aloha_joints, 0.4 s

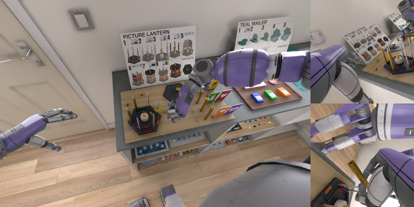R joints 82 67 -100 103 -43 61 17, 333 -164 945, 29 64 -71, -91 42 0, 1, tips 17 34 106, 19 56 108, 6 45 63, -10 43 55. L joints 4 32 16 119 85 -72 -35, 366 207 993, 12 -45 -88, -67 62 -40, 96, tips 15 12 123, 21 -106 124, 4 -106 125, -13 -107 122. Torso joints 515. Base. Head -21 55. Camera 100 -25 1400, 54 -20 -82, -35 -94 0
[0.062, 0.564, 0.287, 2.077, 1.482, -1.254, -0.611, 1.00, 0.015, 0.012, 0.123, 0.021, -0.106, 0.124, 0.004, -0.106, 0.125, -0.013, -0.107, 0.122, 1.430, 1.162, -1.743, 1.792, -0.744, 1.065, 0.303, 0.01, 0.017, 0.034, 0.106, 0.019, 0.056, 0.108, 0.006, 0.045, 0.063, -0.010, 0.043, 0.055, 0.515, 0.000, 0.000, 0.000, -0.359, 0.956]

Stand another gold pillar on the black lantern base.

[0.062, 0.564, 0.287, 2.077, 1.483, -1.254, -0.612, 1.00, 0.015, 0.012, 0.123, 0.021, -0.106, 0.124, 0.004, -0.106, 0.125, -0.013, -0.107, 0.122, 1.483, 1.189, -1.737, 1.853, -0.773, 1.058, 0.428, 0.00, 0.018, 0.040, 0.103, 0.020, 0.049, 0.104, 0.006, 0.045, 0.063, -0.010, 0.042, 0.056, 0.515, 0.000, 0.000, 0.000, -0.359, 0.956]
